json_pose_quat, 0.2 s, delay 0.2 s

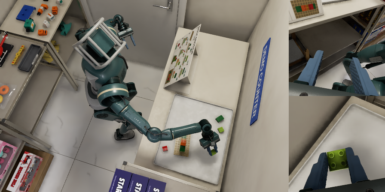R 571 -605 104, 18 -63 -75, -96 -28 0, 30. L 220 249 144, 23 -85 -47, -97 -26 0, 46. Base. Camera 170 -853 1741, 4 40 -92, 98 -20 -5
{"right": {"position": [0.571, -0.605, 0.104], "rotation": [0.212, 0.749, -0.562, 0.280], "gripper": 0.030}, "left": {"position": [0.220, 0.249, 0.144], "rotation": [0.313, 0.679, -0.521, 0.412], "gripper": 0.046}, "base": [0.000, 0.000, 0.000]}

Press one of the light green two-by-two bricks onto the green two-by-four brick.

{"right": {"position": [0.516, -0.551, 0.140], "rotation": [0.251, 0.664, -0.659, 0.250], "gripper": 0.000}}
